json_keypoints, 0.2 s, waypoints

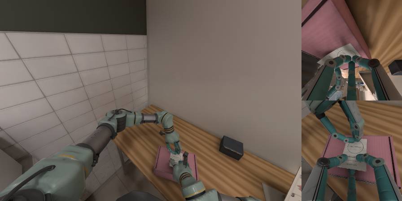R 440 10 913, 68 29 -68, -11 -87 -49, 26, tips 0 -21 146, 18 10 146, -18 11 147. L 519 24 909, -19 -43 -88, 97 7 -24, 4, tips 0 10 147, 9 -5 147, -8 -5 147. Base. Camera 110 34 1523, 79 32 -53, 38 -93 0
{"right": {"points": [358.4, -25.2, 993.9, 442.3, 29.4, 923.9, 437.1, -10.1, 901.8], "thumb": [0.0, -20.6, 146.4], "index": [17.9, 10.5, 146.4], "middle": [-17.9, 10.9, 146.6]}, "left": {"points": [541.7, 75.2, 1015.1, 530.4, 24.6, 906.2, 507.4, 23.0, 911.9], "thumb": [0.0, 9.9, 146.6], "index": [8.6, -4.8, 146.6], "middle": [-8.5, -5.1, 147.0]}, "base": [0.0, 0.0, 0.000]}

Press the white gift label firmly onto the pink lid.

{"right": {"points": [358.5, -25.0, 993.8, 442.5, 29.5, 923.8, 437.3, -9.9, 901.7], "thumb": [0.0, -20.7, 146.4], "index": [18.5, 10.8, 146.4], "middle": [-18.1, 10.4, 146.7]}, "left": {"points": [540.8, 75.3, 1015.6, 531.2, 25.0, 906.5, 508.1, 23.2, 912.0], "index": [9.0, -4.9, 146.7], "middle": [-8.3, -5.1, 147.0]}, "base": [0.0, 0.1, 0.000]}
